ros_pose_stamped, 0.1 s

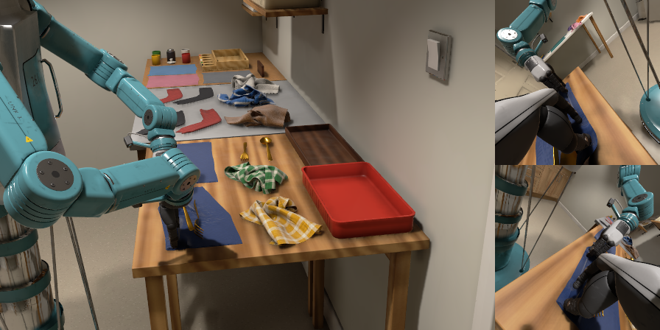R 371 -130 16, 1 -1 -100, -4 100 -1, 13, tips 15 27 125, 15 66 126, 6 43 74. L 363 32 15, 1 0 -100, -4 100 0, 13, tips 15 -26 124, 15 -66 125, 6 -44 74. Base. Camera 347 -1220 603, 17 92 -37, 98 -19 -3
right_pose: {position: {x: 0.3708, y: -0.1300, z: 0.0155}, orientation: {x: -0.018, y: 1.000, z: -0.003, w: 0.004}}
right_gripper: {position: 0.0131}
right_thumb: {thumb_x: 0.0152, thumb_y: 0.0267, thumb_z: 0.1247}
right_index: {index_x: 0.0150, index_y: 0.0660, index_z: 0.1255}
right_middle: {middle_x: 0.0063, middle_y: 0.0435, middle_z: 0.0745}
left_pose: {position: {x: 0.3629, y: 0.0318, z: 0.0152}, orientation: {x: -0.021, y: 1.000, z: 0.000, w: 0.003}}
left_gripper: {position: 0.0134}
left_thumb: {thumb_x: 0.0152, thumb_y: -0.0263, thumb_z: 0.1244}
left_index: {index_x: 0.0155, index_y: -0.0660, index_z: 0.1253}
left_middle: {middle_x: 0.0064, middle_y: -0.0435, middle_z: 0.0738}
base: {forward: 0.0000, left: 0.0000, turn_left: 0.000}

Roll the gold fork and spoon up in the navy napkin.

right_pose: {position: {x: 0.3708, y: -0.1300, z: 0.0126}, orientation: {x: -0.018, y: 1.000, z: -0.003, w: 0.003}}
right_gripper: {position: 0.0120}
right_thumb: {thumb_x: 0.0152, thumb_y: 0.0277, thumb_z: 0.1237}
right_index: {index_x: 0.0151, index_y: 0.0652, index_z: 0.1254}
right_middle: {middle_x: 0.0062, middle_y: 0.0437, middle_z: 0.0747}
left_pose: {position: {x: 0.3627, y: 0.0325, z: 0.0114}, orientation: {x: -0.021, y: 1.000, z: 0.001, w: 0.002}}
left_gripper: {position: 0.0111}
left_thumb: {thumb_x: 0.0153, thumb_y: -0.0294, thumb_z: 0.1245}
left_index: {index_x: 0.0149, index_y: -0.0650, index_z: 0.1253}
left_middle: {middle_x: 0.0063, middle_y: -0.0436, middle_z: 0.0733}
base: {forward: 0.0000, left: -0.0001, turn_left: 0.000}
